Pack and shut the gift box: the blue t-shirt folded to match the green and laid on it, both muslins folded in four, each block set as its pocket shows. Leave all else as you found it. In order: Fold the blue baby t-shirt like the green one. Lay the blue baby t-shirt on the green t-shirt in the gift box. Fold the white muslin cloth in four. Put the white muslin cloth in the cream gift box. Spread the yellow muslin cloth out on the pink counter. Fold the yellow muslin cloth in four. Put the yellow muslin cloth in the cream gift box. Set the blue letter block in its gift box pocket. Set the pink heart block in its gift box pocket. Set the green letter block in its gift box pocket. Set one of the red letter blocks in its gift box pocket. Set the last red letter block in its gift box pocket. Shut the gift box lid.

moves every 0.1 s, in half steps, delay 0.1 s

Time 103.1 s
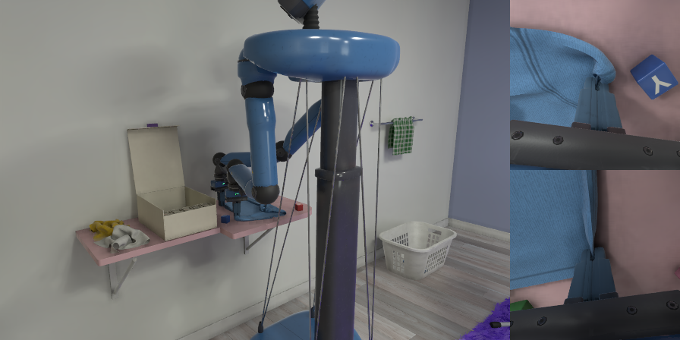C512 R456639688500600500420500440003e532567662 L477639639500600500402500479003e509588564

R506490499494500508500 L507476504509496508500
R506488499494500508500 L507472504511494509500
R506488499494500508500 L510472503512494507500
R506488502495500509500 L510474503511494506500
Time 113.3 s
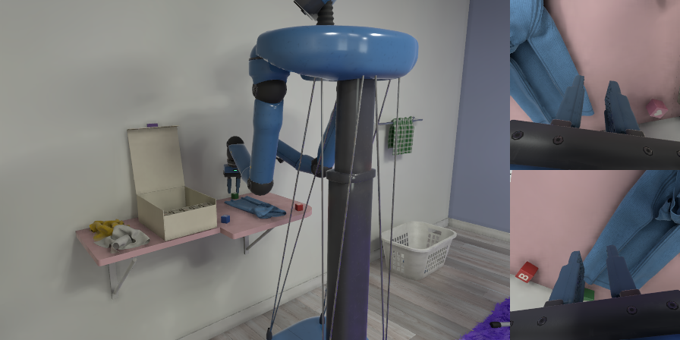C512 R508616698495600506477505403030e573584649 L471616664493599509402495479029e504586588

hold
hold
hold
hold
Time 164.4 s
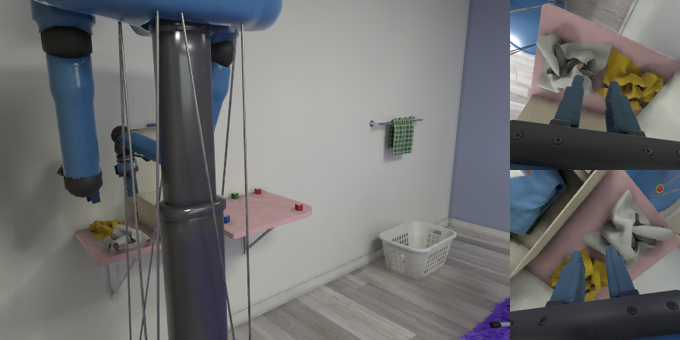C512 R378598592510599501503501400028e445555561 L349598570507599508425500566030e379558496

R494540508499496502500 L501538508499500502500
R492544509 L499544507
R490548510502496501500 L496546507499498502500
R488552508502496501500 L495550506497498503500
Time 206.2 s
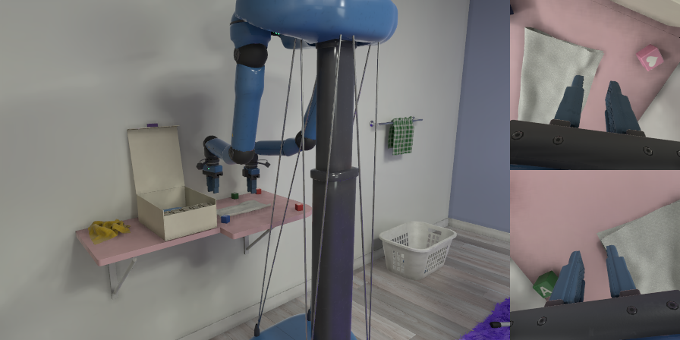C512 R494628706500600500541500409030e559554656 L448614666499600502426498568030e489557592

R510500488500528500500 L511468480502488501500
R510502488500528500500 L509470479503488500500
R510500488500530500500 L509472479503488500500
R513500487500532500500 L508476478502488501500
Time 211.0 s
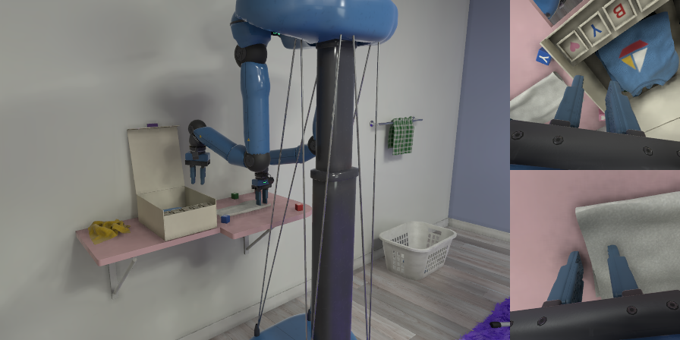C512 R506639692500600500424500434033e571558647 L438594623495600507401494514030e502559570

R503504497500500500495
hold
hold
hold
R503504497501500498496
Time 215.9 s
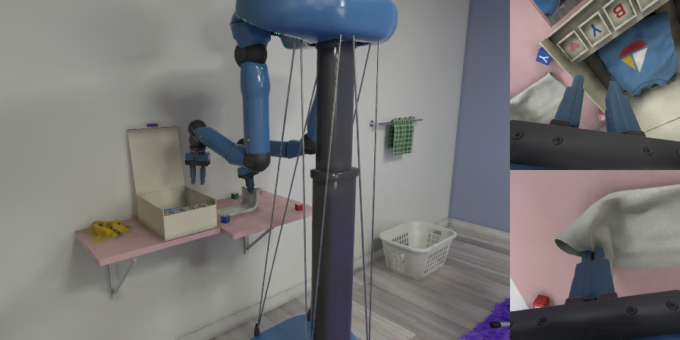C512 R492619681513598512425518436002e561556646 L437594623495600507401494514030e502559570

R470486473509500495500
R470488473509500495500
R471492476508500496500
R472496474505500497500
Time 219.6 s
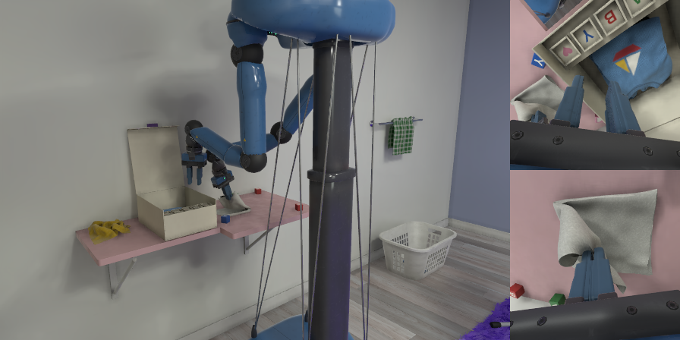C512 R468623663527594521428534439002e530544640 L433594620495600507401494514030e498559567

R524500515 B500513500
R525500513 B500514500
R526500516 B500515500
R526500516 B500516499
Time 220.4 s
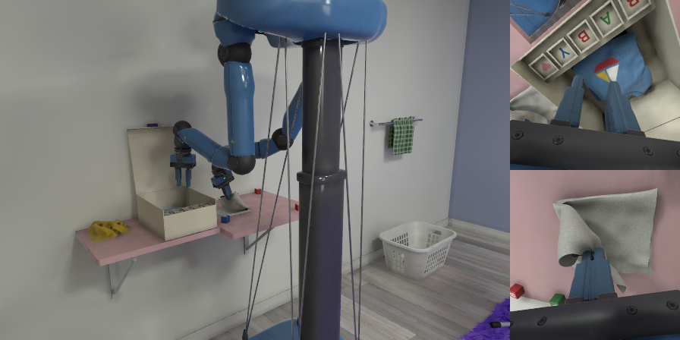C512 R468623663527594521428534439002e530550634 L423594612495600507401494514030e487559559

R527500517 B499516499
R527500517 B500515500
R524500515 B501514500
R524502515 B500513500
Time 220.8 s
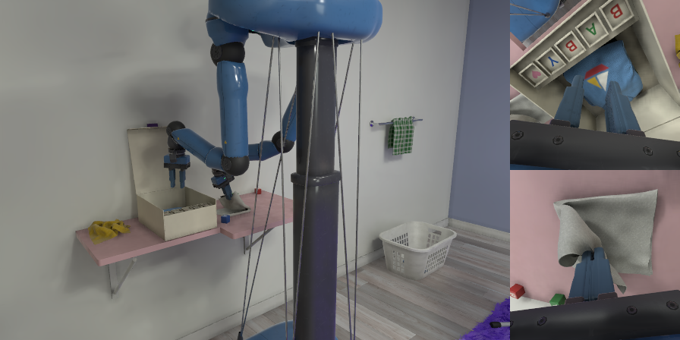C512 R468623663527594521428534439002e530552631 L417594608495600507401494514030e482559555

R521500515 B500513499
R520500511 B500512499
R518500510 B500510500
R516500508 B500508500
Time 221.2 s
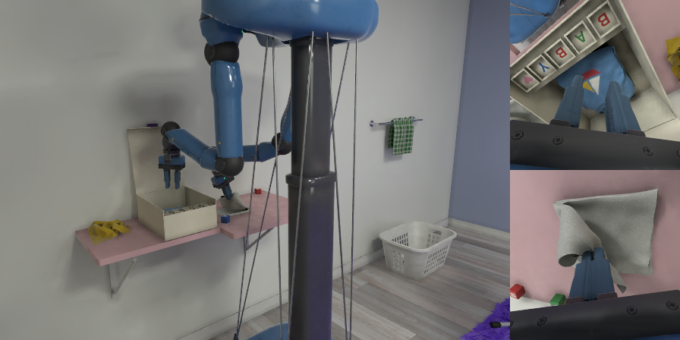C512 R468623663527594521428534439002e530553628 L413594606495600507401494514030e478559552

R513500506 B500507500
R512502505 B499506500
R507502504 B499504500
R504500501
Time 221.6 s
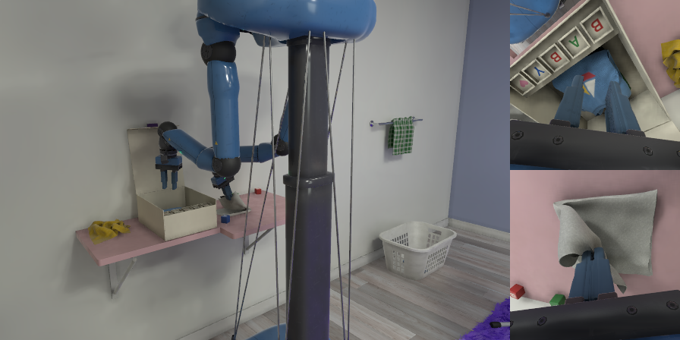C512 R468623663527594521428534439002e529554626 L411594604495600507401494514030e476559550

hold
R504500498
hold
hold
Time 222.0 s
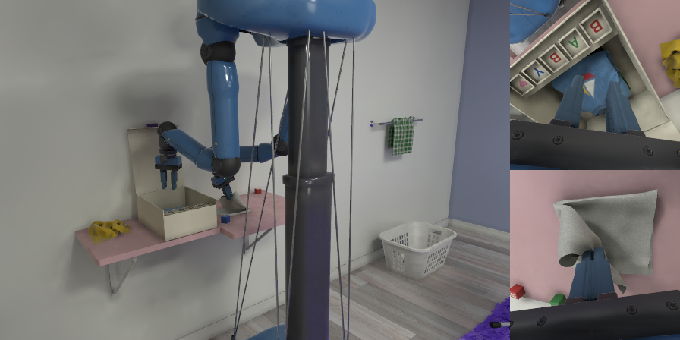C512 R468623663527594521428534439002e530554626 L411594604495600507401494514030e476559550

hold
R497506495
R492512491
R488518490
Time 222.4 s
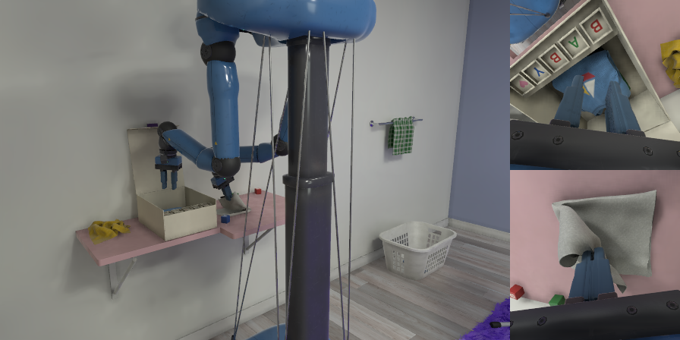C512 R467624662528594521428534439002e528554626 L411594604495600507401494514030e476559550

R486522489
R486522486
R485522487
R487520487
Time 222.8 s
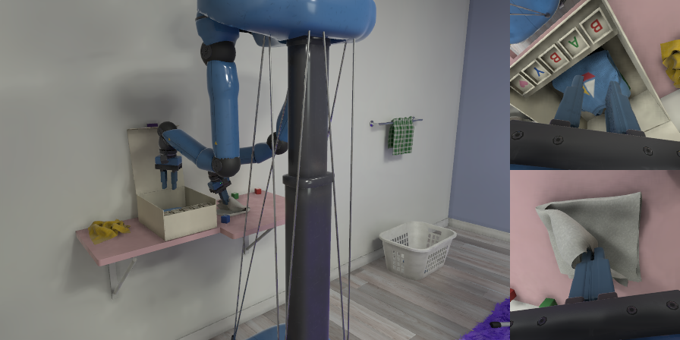C512 R464629660528594521428535440002e524552627 L411594604495600507401494514030e476559550

R489518488
R492518491
R494516492499498502500
R495514491497498503500
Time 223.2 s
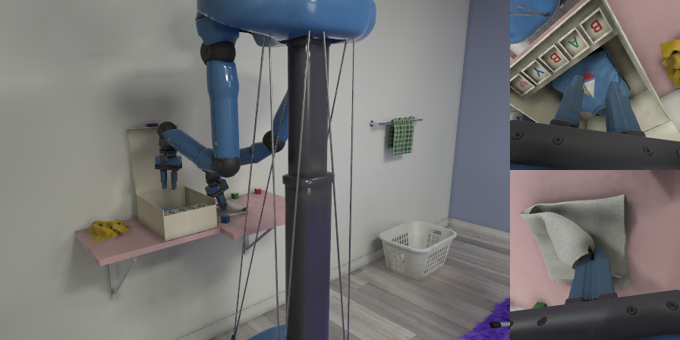C512 R461633658527594521428534439002e520550627 L411594604495600507401494514030e476559550

R496514492497500503500
R497512495497500503500
R497510495499500504500
hold
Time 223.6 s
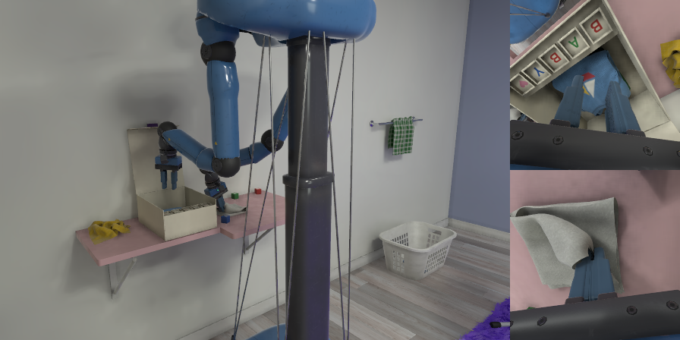C512 R460636657525595519428531438002e519550627 L411594604495600507401494514030e476559550

hold
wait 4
R504498498
hold
hold
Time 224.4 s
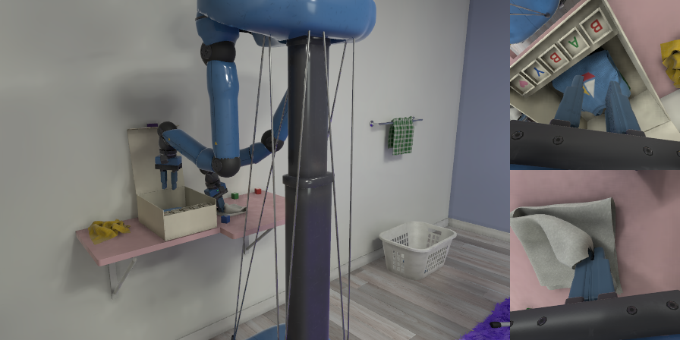C512 R460636657524595519428531438002e520550627 L411594604495600507401494514030e476559550

hold
R500500497499500502500
R498500496497500503500
R498500496496500505500
R498502493496500505500
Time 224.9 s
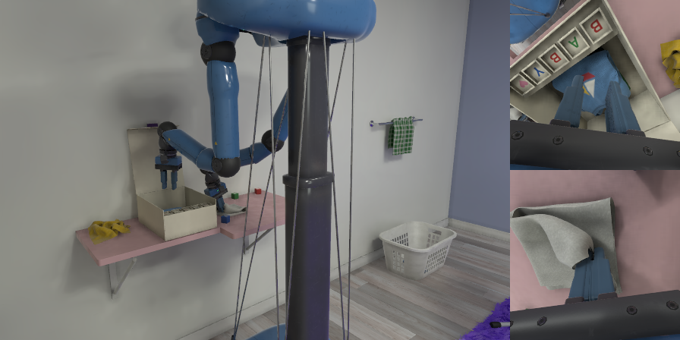C512 R459636657523596518427529438002e520550627 L411594604495600507401494514030e476559550

R498502493496500505500
R496500492496500505510
R495500493495500506507
R497500495495500509513
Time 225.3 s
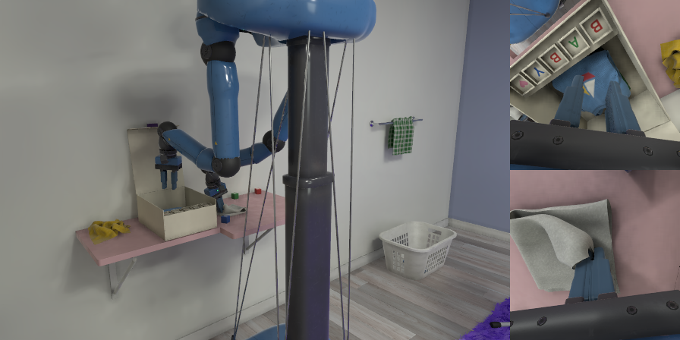C512 R458636655520597515426524437002e521551627 L411594604495600507401494514030e476559550

R498500493495500509500
R498498493492500509515
R498500493492500509500
R497500495494500508511
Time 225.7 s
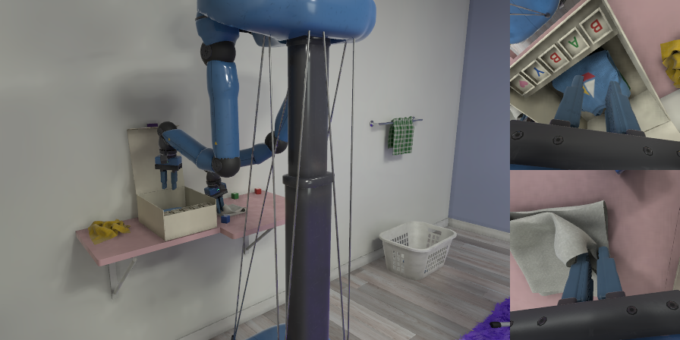C512 R457636655513599510425516436023e524552627 L411594604495600507401494514030e476559550

R495500493494500508500
R495500493495500509500
R496500492495500506500
R495500491495500506500
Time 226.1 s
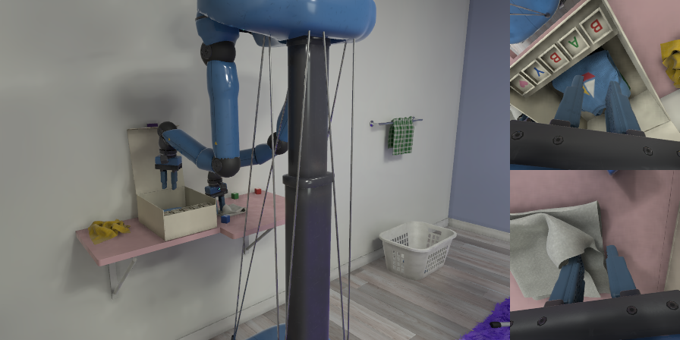C512 R455636653507600505424509436030e526553627 L411594604495600507401494514030e476559550

R490500490496500505500
R492500488496500505500
R490500490498500506500
R493502489498500506500
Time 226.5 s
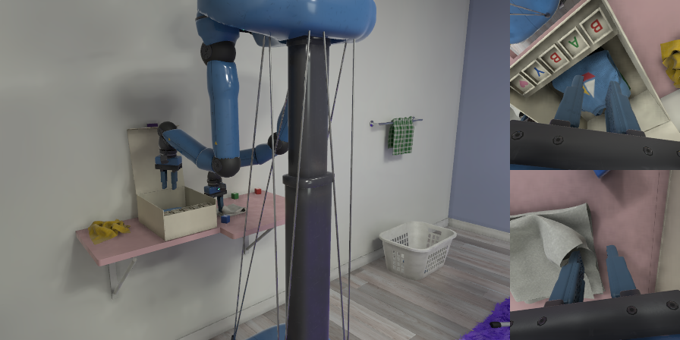C512 R453636652503600502424504436030e526553627 L411594604495600507401494514030e476559550

R495500491496500505500
R498498493496500505500
R500494497497500503500
R504488498496500505500
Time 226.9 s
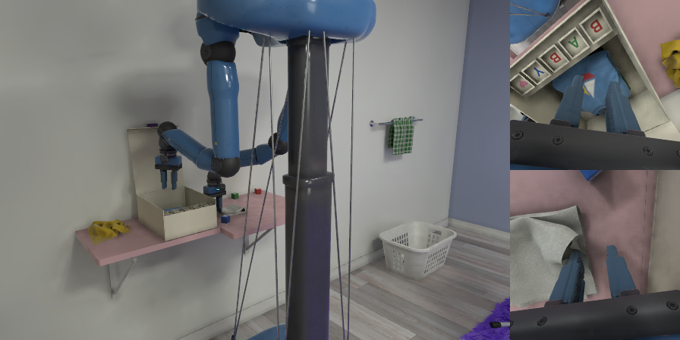C512 R452636650500600500424500435030e527553627 L411594604495600507401494514030e476559550

R504480498496500505500
R506474499496500505500
R506466499496500505500
R506462499496500505500
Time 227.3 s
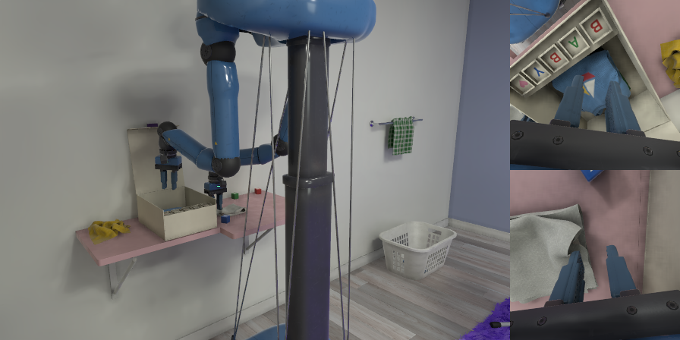C512 R452631651496600497424495436030e531555627 L411594604495600507401494514030e476559550

R506464499496500505500
R506466499496500505500
R504472498497500503500
R504480498499500502500
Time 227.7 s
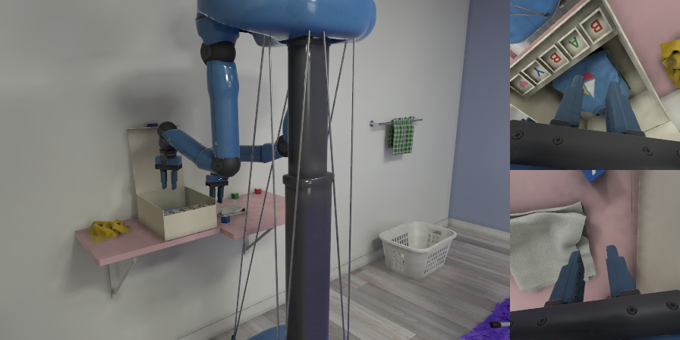C512 R453623651492600494424490436030e535556626 L411594604495600507401494514030e476559550

R504488498
R501496498
hold
hold
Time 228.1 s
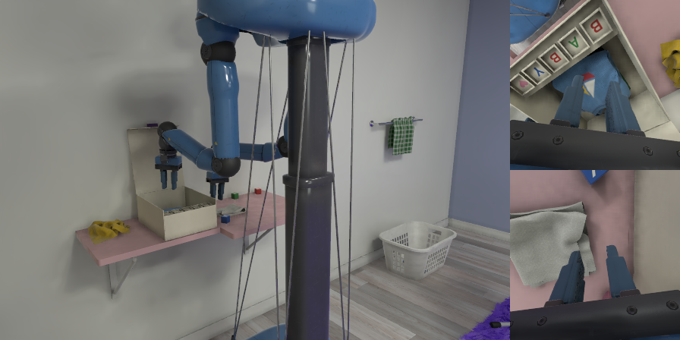C512 R453621651492599494424490436030e535556626 L411594604495600507401494514030e476559550

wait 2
R505502497502494501503
R510504498502488501500
R511504499500484500500
R511504499500480500500
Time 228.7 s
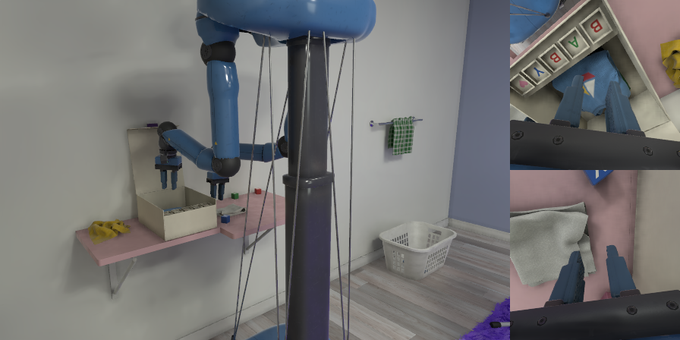C512 R454621651492599494428490431030e536556626 L411594604495600507401494514030e476559550

R514504499503478500500
R514504499503478500500
R515506497503474500500
R517506498503472500500
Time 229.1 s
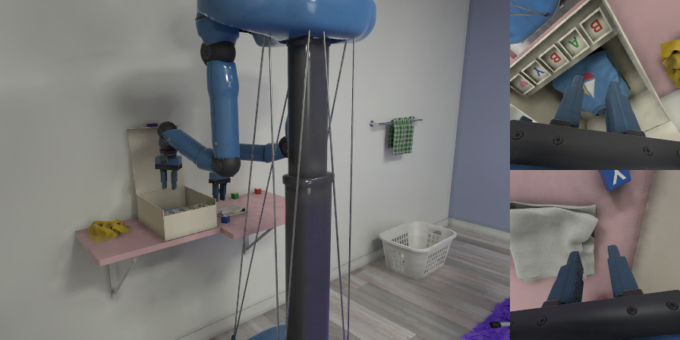C512 R457622651493600494441491420033e538556625 L411594604495600507401494514030e476559550

R517506498503472500500
R517506498501470498500
R517506498501468498500
R518506500503468500500
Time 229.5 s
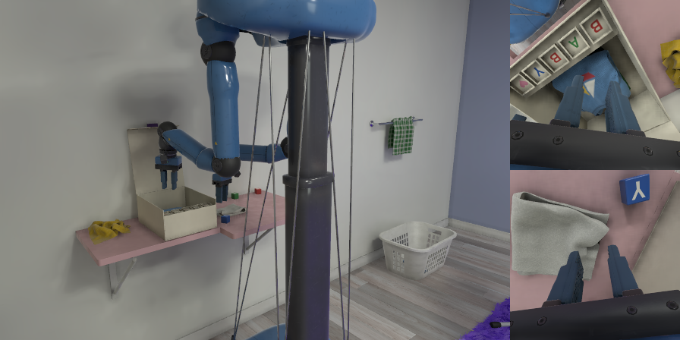C512 R460623651495600494460493408033e540557625 L411594604495600507401494514030e476559550

R518506500503466500500
R517506498503464500500
R518506497503466500500
R520508498503466500500
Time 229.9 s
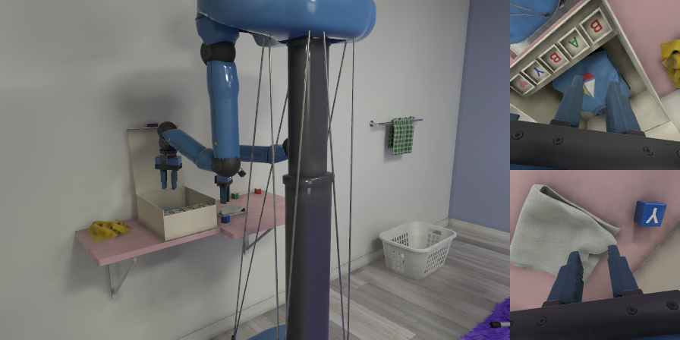C512 R464624651497600495486495401033e542557624 L411594604495600507401494514030e476559550

R520508498503466500500
R518506500503466500500
R517506498503466500500
R517506498503466500500
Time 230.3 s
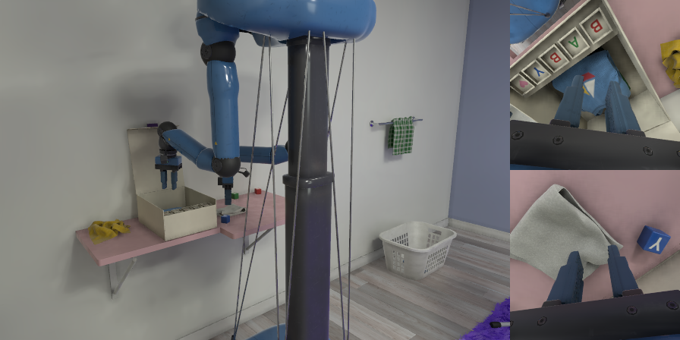C512 R468626651499600496512496401033e545558623 L411594604495600507401494514030e476559550

R517506498503468500500
R517506498503470500500
R517506498503472500500
R517506498503474500503
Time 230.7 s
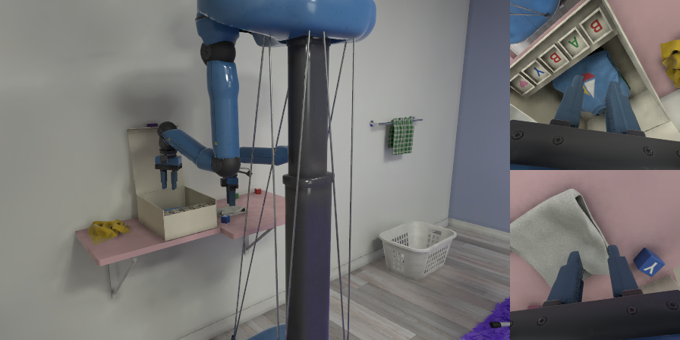C512 R471627651499600498535498406033e548558622 L411594604495600507401494514030e476559550

R514504499503476500500
R513504497502478501500
R513504497500480500500
R511504499501482498500
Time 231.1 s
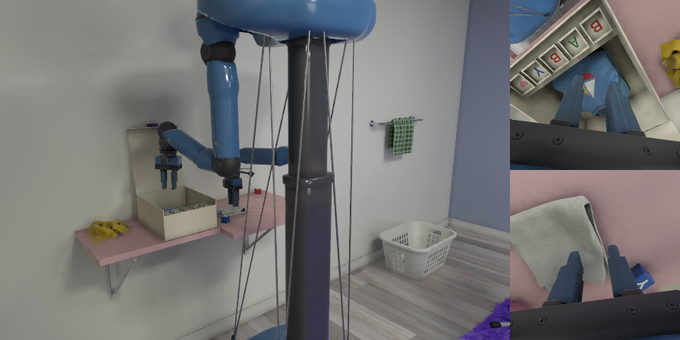C512 R474628651499600499552499414036e550559621 L411594604495600507401494514030e476559550

R510504498503486500500
R510504498502488501500
hold
hold
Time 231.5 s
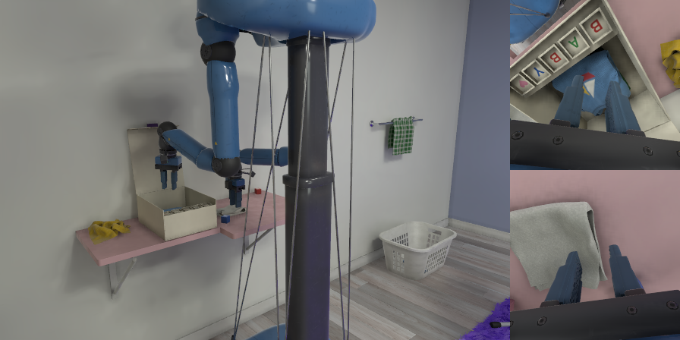C512 R476628651500600500560500420036e552559621 L411594604495600507401494514030e476559550

hold
hold
hold
R500502497
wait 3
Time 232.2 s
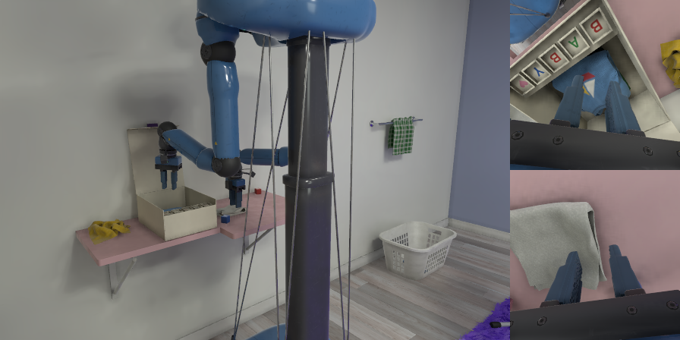C512 R475628651500600500560500420036e551559621 L411594604495600507401494514030e476559550

R501508498
R500514500
R500518500
R501522498
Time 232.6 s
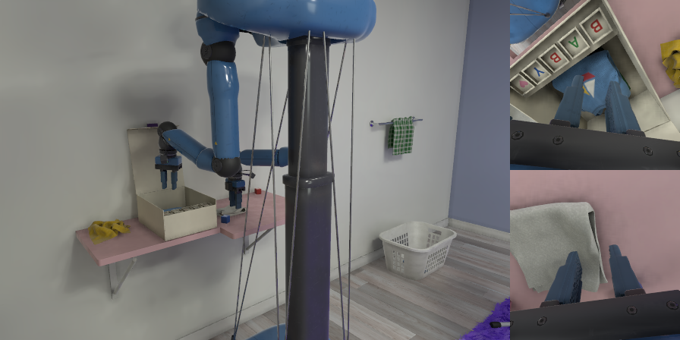C512 R475631651500600500560500420036e551559621 L411594604495600507401494514030e476559550

R501522498
R501520498
R501520498
R501518498
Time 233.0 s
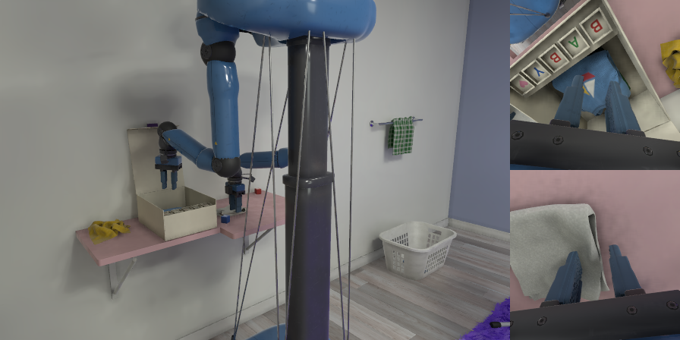C512 R475636652500600500560500420036e550559621 L411594604495600507401494514030e476559550

R501518498
R501516498
R501512498
R501508498
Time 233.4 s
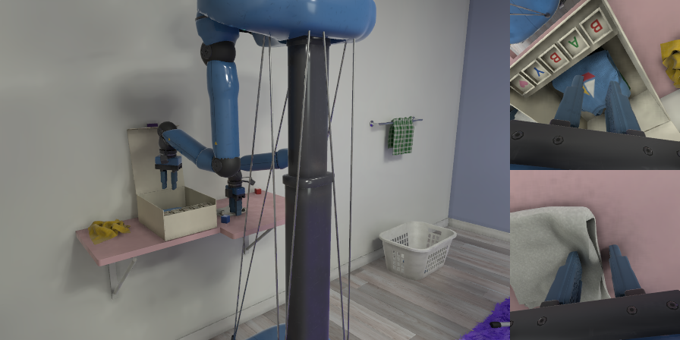C512 R475639652500600500560500420036e549559622 L411594604495600507401494514030e476559550

hold
hold
R503502497500500500496
hold
hold
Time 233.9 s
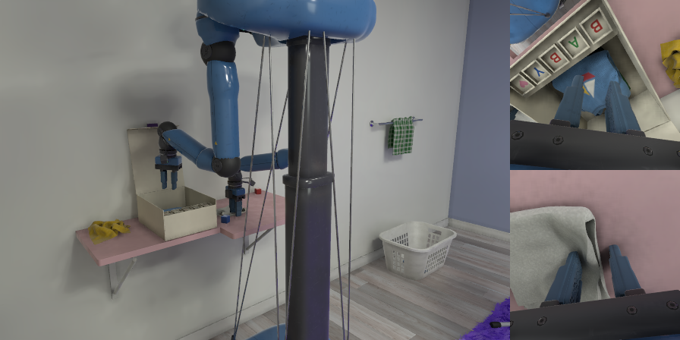C512 R475639652499600500560500420032e549559622 L411594604495600507401494514030e476559550

hold
R501502498500500500495
hold
R501502498500500500496
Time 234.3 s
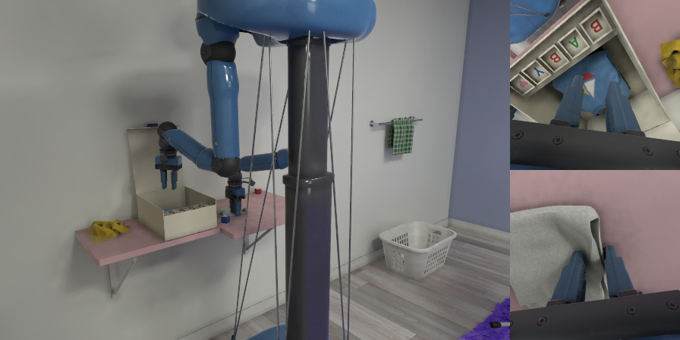C512 R475639652499600500560500420027e549559622 L411594604495600507401494514030e476559550

R500502500
R499502502500500500494
R499502502
R499502502500500500496
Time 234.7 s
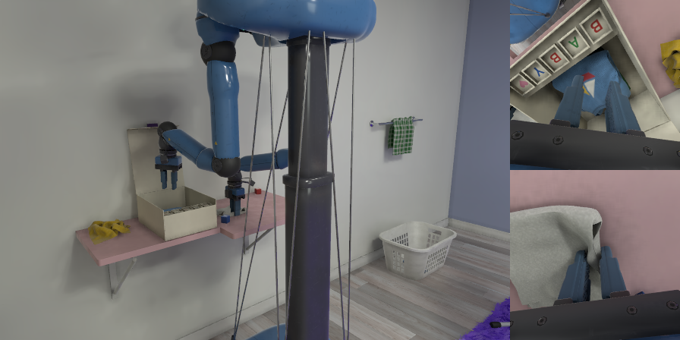C512 R475639652499600500560500420017e548558622 L411594604495600507401494514030e476559550

R497502503
R497502503500500500495
R497502503
R499502504500500500497
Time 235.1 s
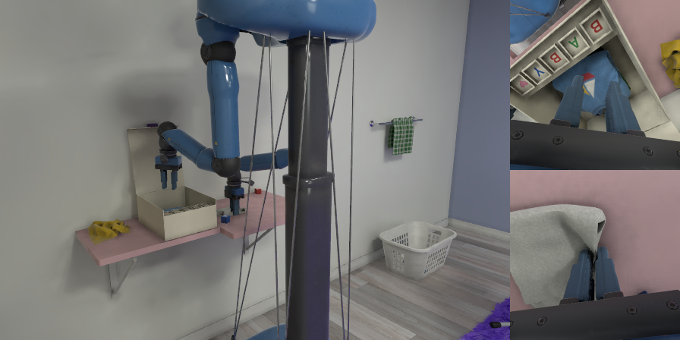C512 R474639653500600500560500420009e547558622 L411594604495600507401494514030e476559550

R499502504
R497502503500500500497
R497502503
R499502502
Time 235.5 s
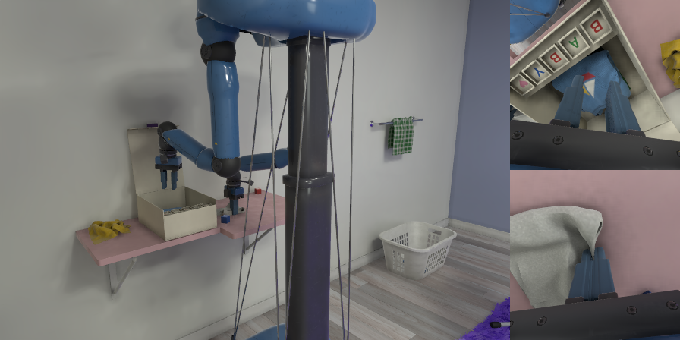C512 R473639654500600500560500420002e546558623 L411594604495600507401494514030e476559550

R500502500
R500502500
R500502500501500498504
hold
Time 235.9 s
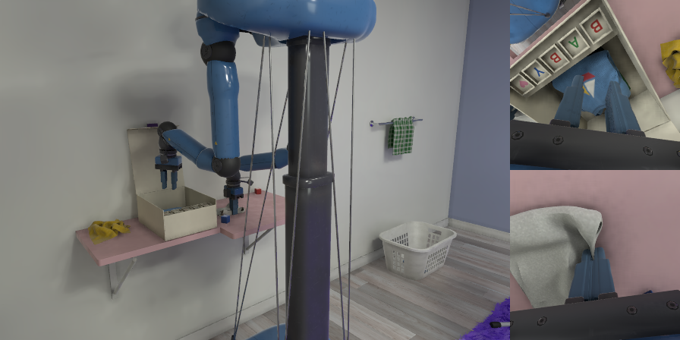C512 R473639655500600500560500420002e546558623 L411594604495600507401494514030e476559550

hold
hold
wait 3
R500496500502500501500
R500488500
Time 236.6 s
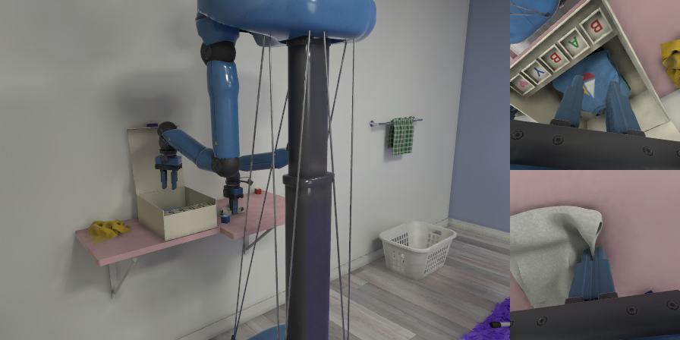C512 R473639655500600500560500420002e546558623 L411594604495600507401494514030e476559550

R500482500503500503500
R499478502505500504500
R499476502505500504500
R499476502505500504500
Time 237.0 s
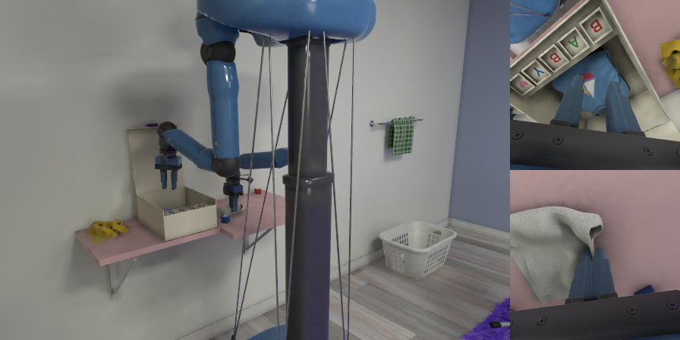C512 R472635655498600503560504420002e548558622 L411594604495600507401494514030e476559550

R497474503505500504500
R496470505506500505500
R495468506506500505500
R495466506508500506500
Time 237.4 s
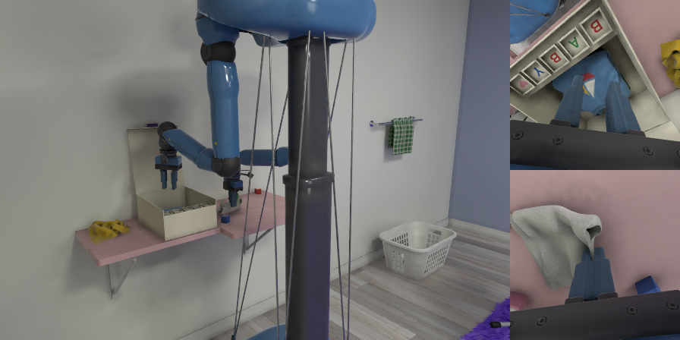C512 R471628657495600507560509420002e550559621 L411594604495600507401494514030e476559550

R494464508511500506500
R492464509511500506500
R492462509509500508500
R492462509509500508500
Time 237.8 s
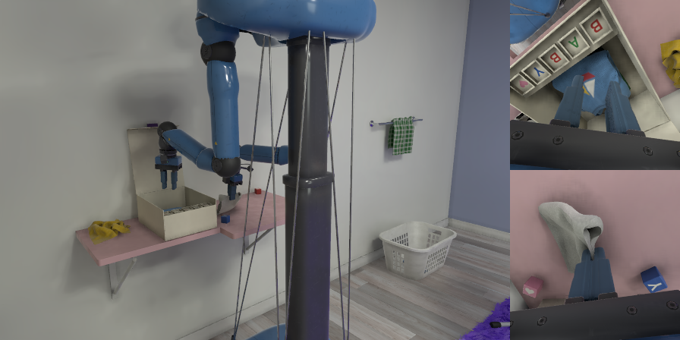C512 R469620659490599514559517421002e552559620 L411594604495600507401494514030e476559550

R492464509509500508500
R492466509509500508500
R494466508511500509500
R492464506512500507500
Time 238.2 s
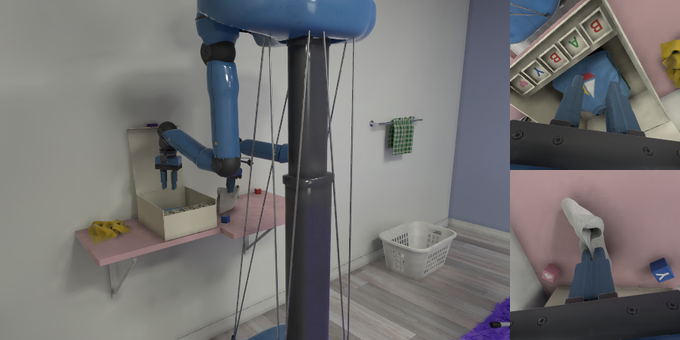C512 R468612661484597520558526423002e554559619 L411594604495600507401494514030e476559550

R491464505512500507500
R489464507511500509500
R489466504511500509500
R489466504511500509500
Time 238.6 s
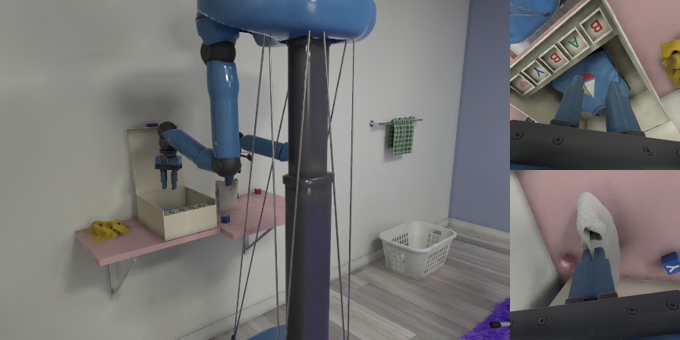C512 R465604663478593529556536425002e555559619 L411594604495600507401494514030e476559550

R489468504509500508500
R492472504511500506500
R493476502509500505500
R494482501506500505500
